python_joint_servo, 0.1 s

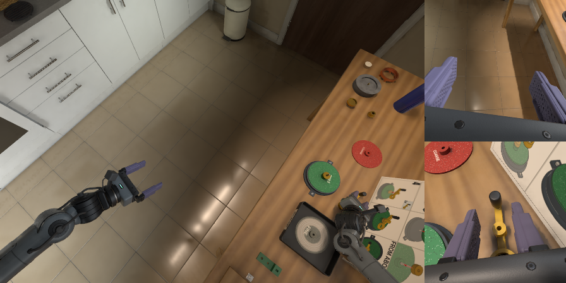R joints -35 37 -12 85 43 -37 -111, 228 -624 59, 36 -73 -58, -90 -44 -1, 42. L joints -1 66 -43 113 -13 5 -138, 396 191 219, 47 -73 -50, -83 -56 4, 94. Torso joints 583. Camera 216 -7 930, 37 -5 -93, -12 -99 0
right.servo_j([-0.607, 0.649, -0.207, 1.476, 0.749, -0.651, -1.942])
right.gripper.move(0.042)
left.servo_j([-0.012, 1.145, -0.749, 1.970, -0.229, 0.088, -2.414])
left.gripper.move(0.094)
torso.move(0.583)

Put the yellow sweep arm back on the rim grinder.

right.servo_j([-0.557, 0.623, -0.232, 1.388, 0.735, -0.606, -1.926])
left.servo_j([-0.012, 1.144, -0.749, 1.970, -0.230, 0.088, -2.414])
